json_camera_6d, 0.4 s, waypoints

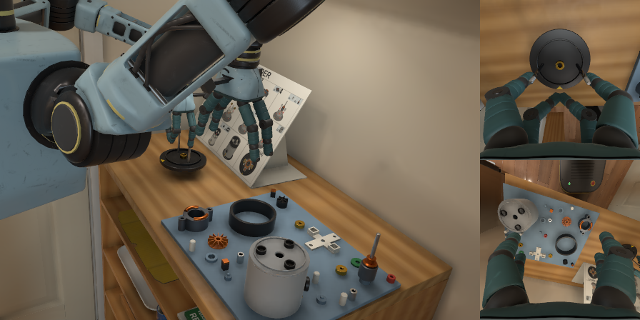R -12 -39 776, -11 89 44, -75 -36 55, 112, tips 19 -66 131, 19 66 131, -19 66 131, -19 -66 131. L -165 -62 1148, -11 89 44, 48 43 -76, 71, tips 18 43 131, 19 -44 131, -19 -5 131, -19 5 131. Base. Camera 577, 10 -89 -44
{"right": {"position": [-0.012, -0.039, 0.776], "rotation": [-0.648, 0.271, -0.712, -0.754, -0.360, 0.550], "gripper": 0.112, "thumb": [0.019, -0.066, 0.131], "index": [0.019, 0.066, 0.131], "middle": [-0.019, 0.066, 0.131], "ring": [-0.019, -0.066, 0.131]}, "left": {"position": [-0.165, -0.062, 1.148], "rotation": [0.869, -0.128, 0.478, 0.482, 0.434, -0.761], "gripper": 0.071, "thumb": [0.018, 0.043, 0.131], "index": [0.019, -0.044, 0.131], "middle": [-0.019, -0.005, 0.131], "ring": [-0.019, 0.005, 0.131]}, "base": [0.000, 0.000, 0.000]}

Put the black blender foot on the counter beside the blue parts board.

{"right": {"position": [-0.012, -0.038, 0.775], "rotation": [-0.648, 0.272, -0.711, -0.754, -0.360, 0.550], "gripper": 0.112, "thumb": [0.019, -0.066, 0.131], "index": [0.019, 0.066, 0.131], "middle": [-0.019, 0.066, 0.131], "ring": [-0.019, -0.066, 0.131]}, "left": {"position": [-0.135, -0.022, 1.064], "rotation": [0.852, -0.147, 0.503, 0.513, 0.424, -0.746], "gripper": 0.056, "thumb": [0.018, 0.020, 0.128], "index": [0.019, -0.007, 0.124], "middle": [-0.019, 0.027, 0.110], "ring": [-0.019, -0.026, 0.110]}, "base": [0.000, 0.000, 0.000]}
